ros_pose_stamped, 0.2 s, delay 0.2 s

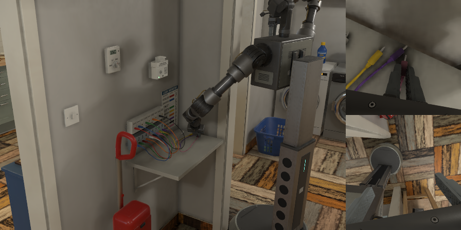R 280 -250 666, 0 0 -100, 34 -94 0, 110. L 491 217 17, 31 -56 -77, -87 -48 0, 10. Base. Camera -1040 1891 966, 69 -65 -34, -68 -73 0
right_pose: {position: {x: 0.2803, y: -0.2502, z: 0.6655}, orientation: {x: 0.985, y: 0.174, z: 0.000, w: 0.001}}
right_gripper: {position: 0.1100}
left_pose: {position: {x: 0.4911, y: 0.2172, z: 0.0168}, orientation: {x: 0.809, y: -0.478, z: 0.295, w: 0.172}}
left_gripper: {position: 0.0103}
base: {forward: 0.0000, left: 0.0000, turn_left: 0.000}

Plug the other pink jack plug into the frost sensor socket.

right_pose: {position: {x: 0.2805, y: -0.2499, z: 0.6655}, orientation: {x: 0.985, y: 0.174, z: 0.000, w: 0.001}}
left_pose: {position: {x: 0.4922, y: 0.2199, z: 0.0446}, orientation: {x: 0.822, y: -0.456, z: 0.299, w: 0.164}}
left_gripper: {position: 0.0000}
base: {forward: 0.0001, left: 0.0000, turn_left: 0.000}
